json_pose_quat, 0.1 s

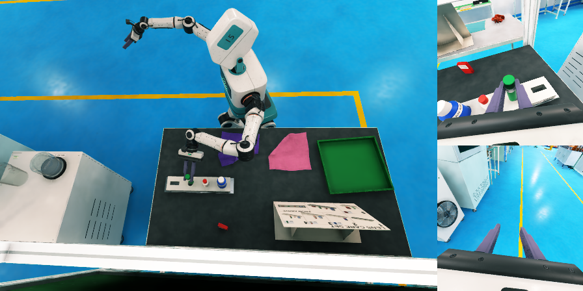R 702 -664 184, 75 -26 -61, -32 -95 0, 55. L 527 465 135, 40 67 -62, 85 -52 -1, 26. Base. Camera 383 887 1375, -6 -41 -91, -95 31 -8
{"right": {"position": [0.702, -0.664, 0.184], "rotation": [0.073, 0.886, -0.146, 0.433], "gripper": 0.055}, "left": {"position": [0.527, 0.465, 0.135], "rotation": [0.215, -0.786, -0.440, -0.376], "gripper": 0.026}, "base": [0.000, 0.000, 0.000]}

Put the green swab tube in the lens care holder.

{"right": {"position": [0.702, -0.664, 0.185]}, "left": {"position": [0.536, 0.467, 0.132], "rotation": [0.213, -0.787, -0.438, -0.379], "gripper": 0.023}}
